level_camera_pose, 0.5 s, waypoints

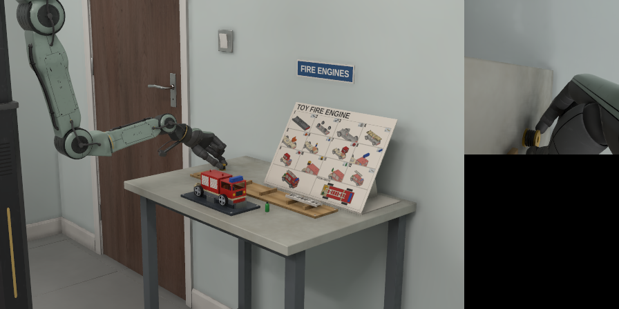R -41 623 2393, 73 64 -24, 34 -3 94, 12, tips 20 33 149, 21 75 150, 8 52 90, -14 48 80. Base. Camera 648, 0 24 97, 100 0 0
R490656848573564476534497594012t500500500i500500500m500500500r500500500 B500500500

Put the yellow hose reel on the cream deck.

R490655848573564476534497594000t500511498i501490498m500499493r500500494
